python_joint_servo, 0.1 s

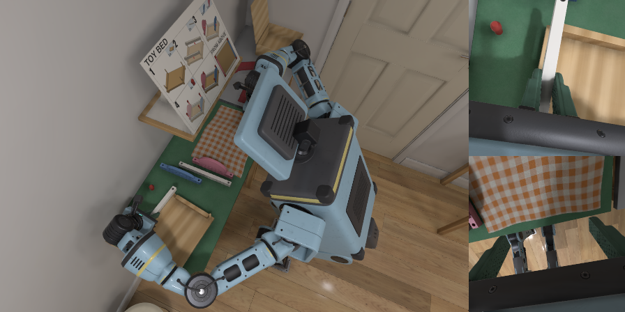R joints 152 44 -84 121 118 -100 81, 398 -169 967, 0 0 -100, 0 -100 0, 110. L joints 122 59 -72 74 121 -96 -77, 569 355 887, -7 -61 -79, -99 13 -1, 15. Torso joints 256. Base. Camera 207 596 1965, 15 -48 -86, -91 -40 6
right.servo_j([2.649, 0.765, -1.469, 2.112, 2.065, -1.744, 1.409])
right.gripper.move(0.110)
left.servo_j([2.127, 1.030, -1.259, 1.288, 2.118, -1.676, -1.351])
left.gripper.move(0.015)
torso.move(0.256)
base.move(0.000, 0.000, 0.000)

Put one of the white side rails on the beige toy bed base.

left.servo_j([2.103, 1.036, -1.258, 1.296, 2.113, -1.659, -1.363])
left.gripper.move(0.000)
